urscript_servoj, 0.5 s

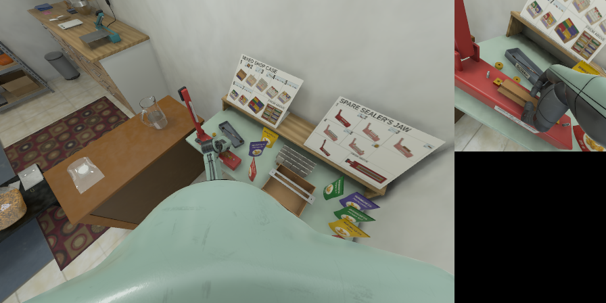R joints -4 5 99 -24 -75 51, 611 -26 812, 7 8 -99, 71 -70 0, 6, tips 24 38 128, 24 72 129, 8 54 75, -14 52 67. Torso joints 680. Camera 97 -8 1644, 51 -6 -86, -12 -99 0
servoj([-0.0707, 0.0873, 1.7262, -0.4199, -1.3106, 0.8864])
rq_move(242)
set_thumb([0.024, 0.038, 0.128])
set_index([0.024, 0.072, 0.129])
set_middle([0.008, 0.054, 0.075])
set_ring([-0.014, 0.052, 0.067])
set_torso([0.680])

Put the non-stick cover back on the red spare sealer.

servoj([-0.0734, 0.0862, 1.7225, -0.4220, -1.3065, 0.8904])
rq_move(255)
set_thumb([0.024, 0.048, 0.124])
set_index([0.026, 0.062, 0.125])
set_middle([0.008, 0.053, 0.076])
